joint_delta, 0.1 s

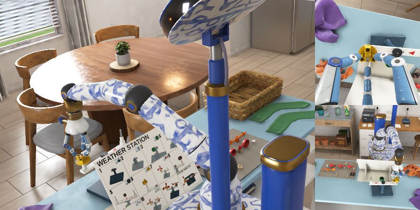R joints -20 46 -11 56 11 78 120, 629 160 228, -1 4 -100, -35 -94 -3, 36, tips 0 -26 146, 22 13 147, -22 13 147. Torso joints 584. Base. Camera -594 828 1048, 67 -60 -43, -70 -71 -10

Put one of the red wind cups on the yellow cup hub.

R518467503508492526448501t500500500i500500500m500500500
